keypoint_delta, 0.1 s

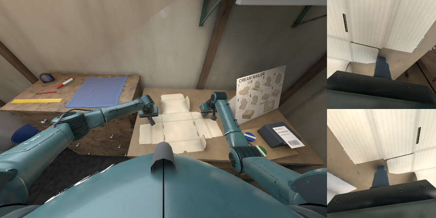R 283 590 469, -2 97 24, -100 0 -9, 0. L -92 590 437, -4 97 25, -99 -1 -12, 0. Base. Head 0 49. Camera 604, 0 75 66, 100 0 0

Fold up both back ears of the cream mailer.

R486500502498500500498500500 L510500498497500500506500500 B500500500
